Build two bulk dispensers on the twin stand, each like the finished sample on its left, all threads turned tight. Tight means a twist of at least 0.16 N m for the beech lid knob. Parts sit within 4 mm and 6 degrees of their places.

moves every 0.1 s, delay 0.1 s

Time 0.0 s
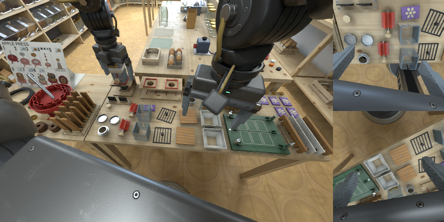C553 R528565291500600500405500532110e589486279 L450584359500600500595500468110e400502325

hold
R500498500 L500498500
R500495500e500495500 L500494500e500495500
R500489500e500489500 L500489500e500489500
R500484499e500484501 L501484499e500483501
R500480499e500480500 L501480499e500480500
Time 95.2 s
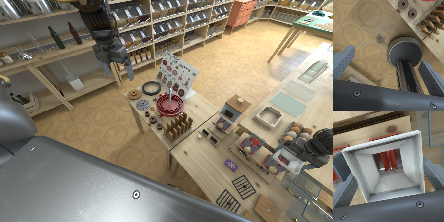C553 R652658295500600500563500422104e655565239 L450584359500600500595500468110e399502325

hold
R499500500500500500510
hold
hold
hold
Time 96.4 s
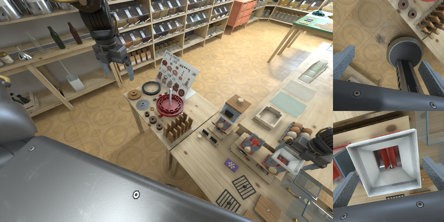C553 R652653294500600500563500422110e656563238 L450584359500600500595500468110e399502325

R488493459
R486504450
R485511446
R486516448
R485519448
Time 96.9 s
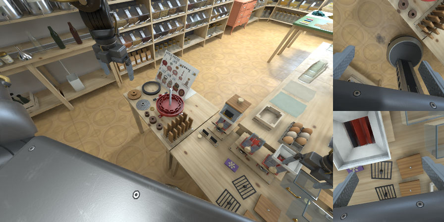C553 R646650273500600500563500422110e660558219 L450583359500600500595500468110e400502325

R485520450
R485521450
R486523450
R486523450
R486524451
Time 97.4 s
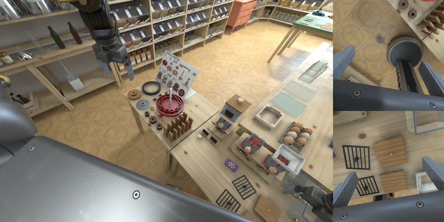C553 R639662246500600500563500422110e659559199 L450584359500600500595500468110e400502325

R486525451
R486525452
R486525452
R487526452
R487527453
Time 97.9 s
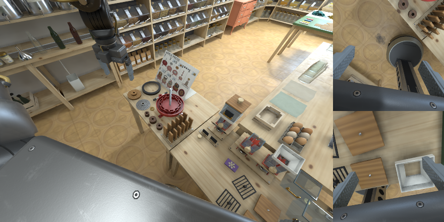C553 R631675219500600500563500422110e656557187 L450584359500600500595500468110e400502325

R488526458
R490523463
R492518473
R494513484
R497507493
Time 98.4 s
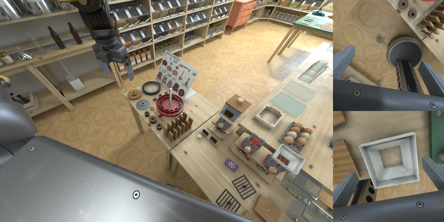C553 R625688198500600500563500422110e655562187 L450584359500600500595500468110e399502325

hold
hold
hold
hold
R500506500
R500512501
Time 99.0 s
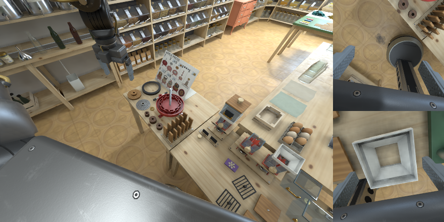C553 R625690196500600500563500422110e655564188 L450584359500600500595500468110e400502325

R500517501
R500519500e498518506
R499517499
R499512499
hold
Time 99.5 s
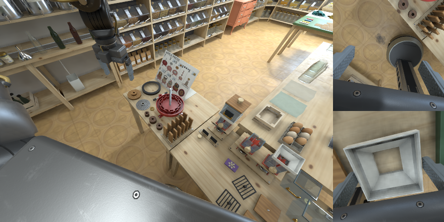C553 R625699196500600500563500422110e655572191 L450584359500600500595500468110e399502325

R500501500
hold
hold
R500500500500500500489
hold
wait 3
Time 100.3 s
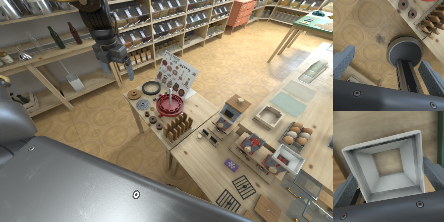C553 R625700196500600500563500422104e655573192 L450584359500600500595500468110e399502325

hold
R500500500500500500495
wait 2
R500492502
R501483506
R501474518
R501469530
R501467538
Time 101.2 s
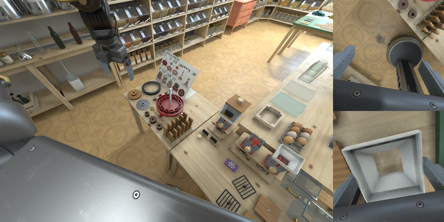C553 R625694200500600500563500422104e655568190 L450583359500600500595500468110e399502325

R502467542
R502468543
R502469544
R502470544
R503471545
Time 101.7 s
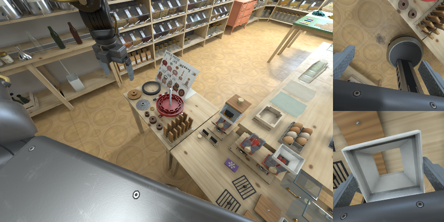C553 R626676222500600500563500422104e657560190 L450584359500600500595500468110e400502325

R503472544
R502473545
R502473545
R502474546e504502537
R502474547
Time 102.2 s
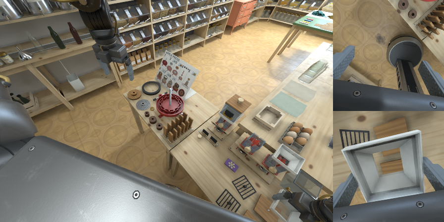C553 R627661246500600500563501422104e659563202 L450584359500600500595500468110e400502325

R502475548
R502477548e500493543
R502478548e499484544
R502479548e497478544
R502480549e494476545
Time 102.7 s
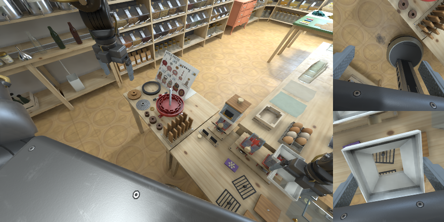C553 R628648272500600500563500422104e659559225 L450584359500600500595500468110e399502325

R502482551e491473546
R502485551e487471546
R503489552e484480545
R503494552e483491542
R503504551
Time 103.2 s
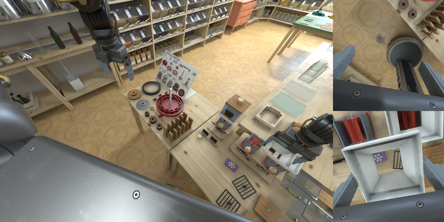C553 R629639299500600500563500422104e653546249 L450584359500600500595500468110e400502325

R503515546
R502527534
R501533522
R500529509
R500520502
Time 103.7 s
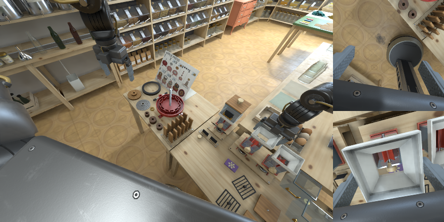C553 R630649321500600500563500422104e643553268 L450584358500600500595500468110e400502325

R500510499
hold
R500500499
hold
R500501499
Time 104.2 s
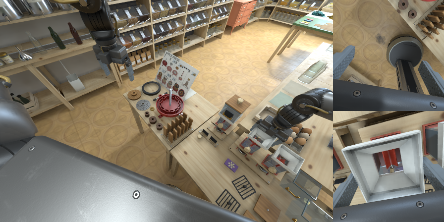C553 R630654322500600500563500422104e642556269 L450584359500600500595500468110e399502325

R500504499
R500508499
R500510500
R500509500
R500505500
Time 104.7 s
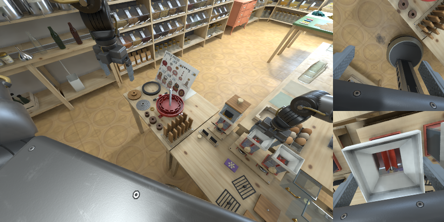C553 R630658322500600500563500422104e642558270 L450584359500600500595500468110e399502325

hold
hold
R500500499500499500510
hold
R500500500
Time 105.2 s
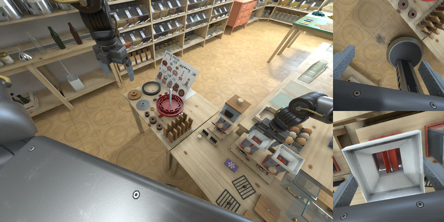C553 R630659322500600500564500423104e641559270 L450584359500600500595500468110e400502325

hold
hold
hold
hold
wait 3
R500493500
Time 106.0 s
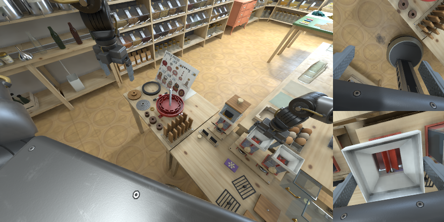C553 R630659322500600500564500423110e641559270 L450584359500600500595500468110e400502325

R499485500
R498479498
R496477494
R490481483
R482489472e512491482
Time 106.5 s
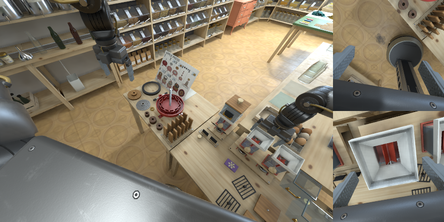C553 R629650320500600500564500423110e643554268 L450584359500600500595500468110e400502325

R477501462e512497481
R474510458
R474516458
R474520459
R474522460
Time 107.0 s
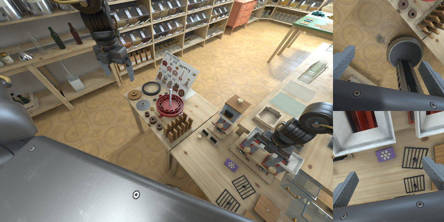C553 R616654299500600500564500423110e649555258 L450585359500600500595500468110e399503326

R474523461
R475525460
R476526461e499520497
R476527462500500500500
R476528462
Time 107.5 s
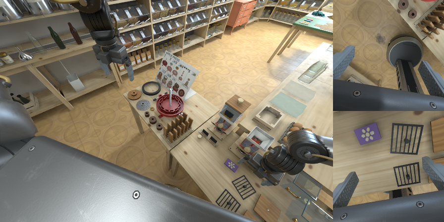C553 R603666278500600500564500423110e650565254 L450584359500600500595500468110e399502325

R477529463
R477531464
R478532465
R479534467
R483533472e490531491
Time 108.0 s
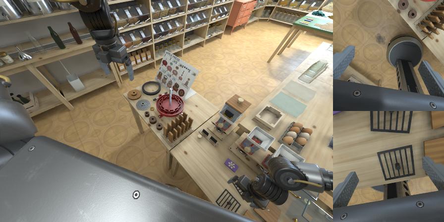C553 R591683258500600500564500423110e647582252 L450584359500600500595500468110e400502325

R486531477e491526491
R491524486
R496517493
R499508498
hold
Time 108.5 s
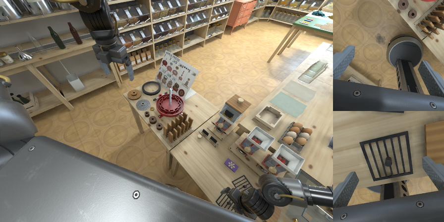C553 R586696250500600500564500423110e642595247 L450584359500600500595500468110e400502325

hold
R500506501500501500460
R499512501500501500460
R499517500500500500460
R500519500500500500460
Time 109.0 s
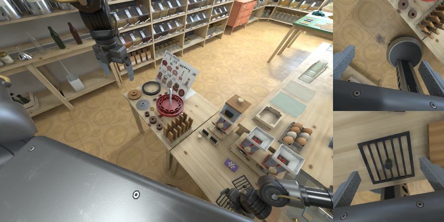C553 R585700250500600500563500422095e642596246 L450584359500600500595500468110e400502325

R500517500500500500463
R500512499
R500506500
hold
hold
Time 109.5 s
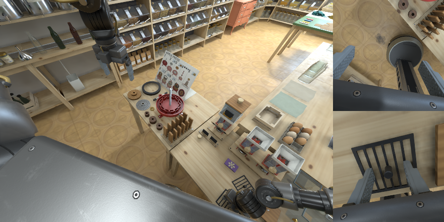C553 R585707250500600500563500422051e640600245 L450584359500600500595500468110e400502325

hold
R500500500500500500460
R500500500500500500460
R500500500500500500460
R500500500500500500466
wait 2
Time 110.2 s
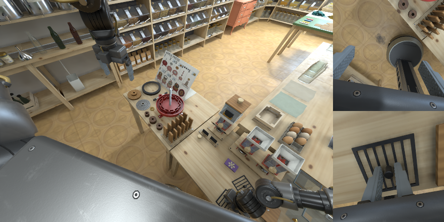C553 R585707250500600500563500422014e640601245 L450584359500600500595500468110e400502325

hold
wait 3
R500490500
R502479501
R509467506
R517458511e517467505
